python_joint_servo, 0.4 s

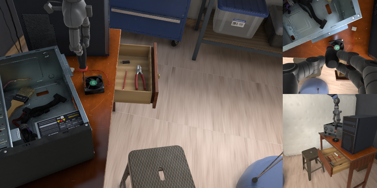R joints 123 55 -145 63 -75 27 -142, 785 -797 926, -2 -1 -100, -57 -82 2, 22, tips 0 -20 174, 15 24 177, -15 25 177. Torso joints 601. Camera 1034 -144 1470, -42 -51 -75, -82 56 8
arm.servo_j([2.149, 0.956, -2.531, 1.108, -1.313, 0.477, -2.483])
arm.gripper.move(0.022)
arm.move_thumb(0.000, -0.020, 0.174)
arm.move_index(0.015, 0.024, 0.177)
arm.move_middle(-0.015, 0.025, 0.177)
torso.move(0.601)

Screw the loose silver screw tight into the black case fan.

arm.servo_j([2.109, 0.968, -2.479, 1.087, -1.334, 0.459, -2.500])
arm.gripper.move(0.007)
arm.move_thumb(0.000, 0.008, 0.160)
arm.move_index(0.015, 0.000, 0.168)
arm.move_middle(-0.015, -0.001, 0.167)
